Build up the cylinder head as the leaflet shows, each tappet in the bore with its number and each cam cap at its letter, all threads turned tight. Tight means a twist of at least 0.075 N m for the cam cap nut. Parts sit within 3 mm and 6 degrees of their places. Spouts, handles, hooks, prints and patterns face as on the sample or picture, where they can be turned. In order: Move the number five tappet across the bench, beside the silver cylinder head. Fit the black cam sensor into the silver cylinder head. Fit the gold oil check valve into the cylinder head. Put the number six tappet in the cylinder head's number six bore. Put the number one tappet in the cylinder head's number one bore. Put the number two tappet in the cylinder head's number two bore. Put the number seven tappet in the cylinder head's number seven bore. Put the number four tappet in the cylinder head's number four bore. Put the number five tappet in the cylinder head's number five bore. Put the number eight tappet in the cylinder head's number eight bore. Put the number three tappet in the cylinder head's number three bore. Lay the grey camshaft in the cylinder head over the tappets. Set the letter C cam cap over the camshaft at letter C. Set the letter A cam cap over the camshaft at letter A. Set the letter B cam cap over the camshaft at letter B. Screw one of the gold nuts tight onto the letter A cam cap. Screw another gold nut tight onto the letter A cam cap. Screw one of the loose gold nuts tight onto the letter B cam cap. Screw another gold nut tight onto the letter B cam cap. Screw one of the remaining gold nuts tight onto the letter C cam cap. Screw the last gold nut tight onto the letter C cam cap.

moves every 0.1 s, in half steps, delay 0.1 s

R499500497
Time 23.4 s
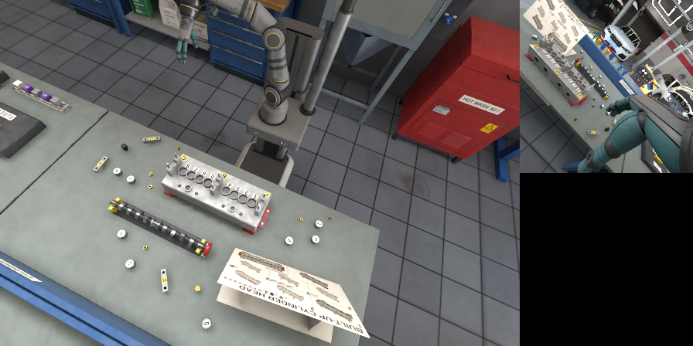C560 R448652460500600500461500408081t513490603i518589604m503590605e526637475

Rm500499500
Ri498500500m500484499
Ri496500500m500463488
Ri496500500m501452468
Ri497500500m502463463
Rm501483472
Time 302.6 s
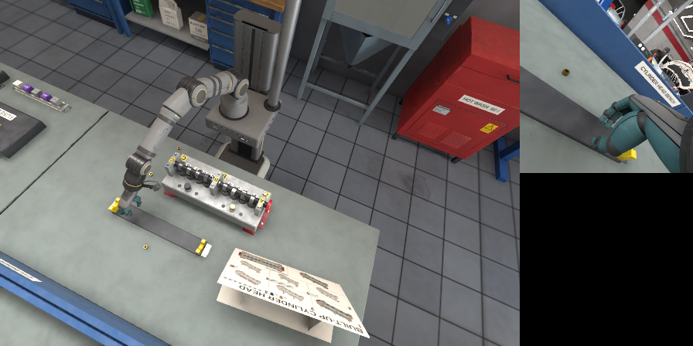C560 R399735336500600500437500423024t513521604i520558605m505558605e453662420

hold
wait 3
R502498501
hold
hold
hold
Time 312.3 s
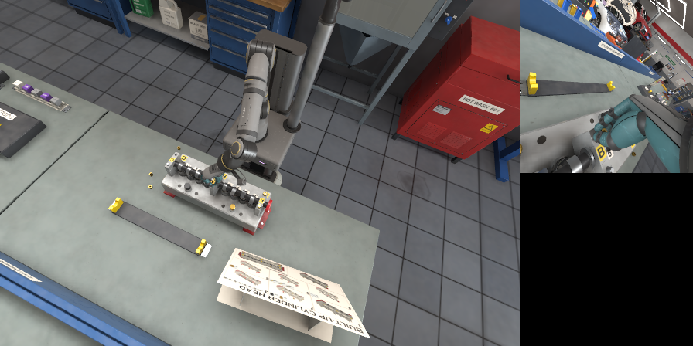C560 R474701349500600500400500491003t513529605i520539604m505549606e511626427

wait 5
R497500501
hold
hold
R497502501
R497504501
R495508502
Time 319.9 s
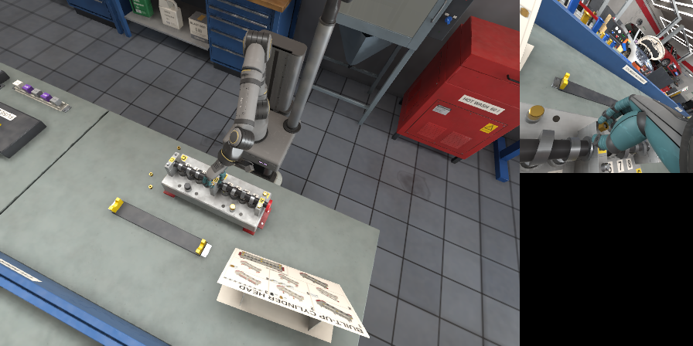C560 R475704353500600500413499451022t513524605i522560606m506558606e508626441

R467500466m500498499
R501500438
R530500439m500501500
R549500464
R553500492t510505500
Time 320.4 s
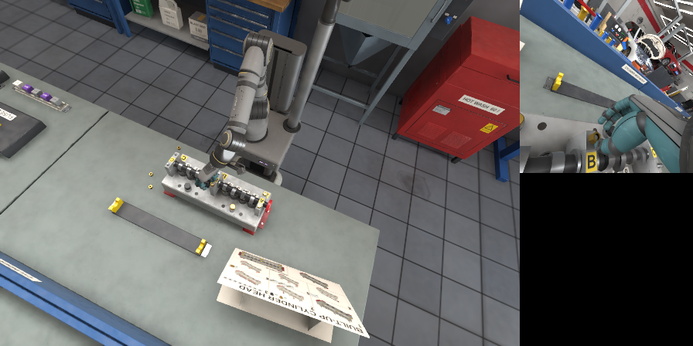C560 R473704347500600501413500451024t505518605i520554605m505554605e510625432

R528502534t506505500
R497500561t502502500e480502564
R465500559
R448502548t499500500m498493499
R457502530m499492498
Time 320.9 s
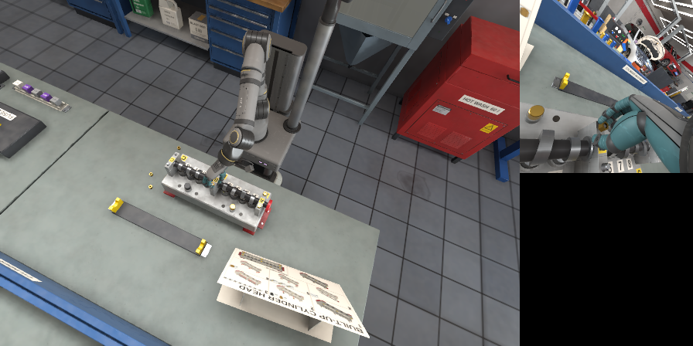C560 R475704353500600500413499451022t514524605i522560606m506558606e507626441

R476500513i499495499m500498500
Ri500499500
hold
hold
R492498476
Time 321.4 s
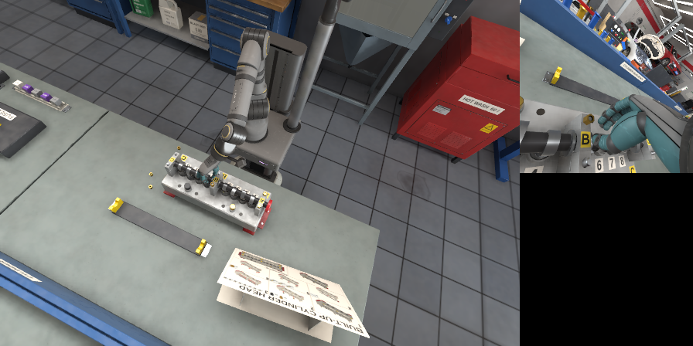C560 R471704356500600500413500451018t513524605i520554606m505554605e507626442

R490500451
R507500435
R532502438
R549498464t503501500
R553500492t511504500
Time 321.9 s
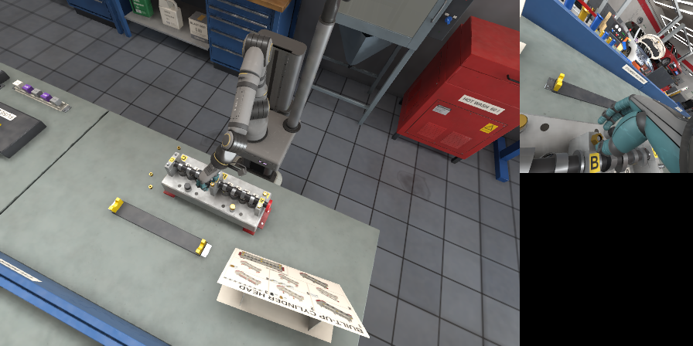C560 R474704346500600500413500451021t508520605i520554606m505554605e510625431

R526500533
R497500561t502501500
R467500560t499500500
R447502545t499500500m498494498
R450500507m499492497
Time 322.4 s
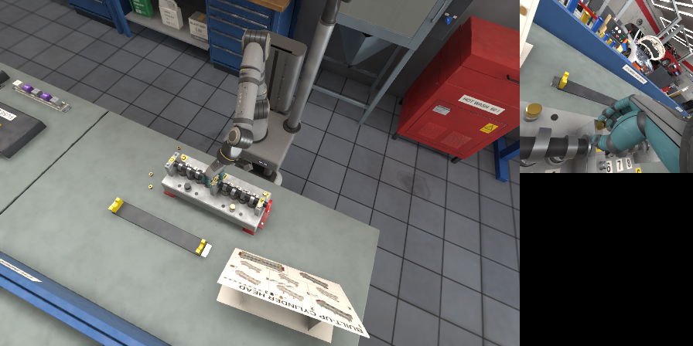C560 R474704354500600500413500451021t513524605i522559606m506556606e507626441

R467500466i498495499m500498499
R500500440i499499499
R530502437m500501501
R549500464
R551500491t510505500m500501500
